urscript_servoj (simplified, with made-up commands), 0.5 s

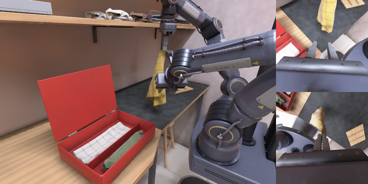R joints -17 33 51 61 -42 116 16, 401 -23 381, 6 -8 -99, 63 -77 10, 2. L joints 1 -28 -1 136 27 45 -72, 306 149 228, 48 -57 -67, -77 -64 0, 30. Torso joints 442. Base. Camera 56 736 471, 51 -77 -38, -83 -56 2
right: servoj([-0.3012, 0.5707, 0.8964, 1.0679, -0.7292, 2.0164, 0.2775])
right: rq_move(251)
left: servoj([0.0240, -0.4801, -0.0136, 2.3792, 0.4672, 0.7870, -1.2633])
left: rq_move(185)
set_torso([0.442])
set_base([0.000, 0.000, 0.0000])

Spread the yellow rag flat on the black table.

right: servoj([-0.3172, 0.5269, 0.7874, 1.0691, -0.6050, 1.9795, 0.4934])
right: rq_move(255)
left: servoj([-0.0270, -0.4184, -0.0953, 2.3759, 0.5147, 0.7760, -1.3885])
set_base([0.000, 0.000, 0.0001])
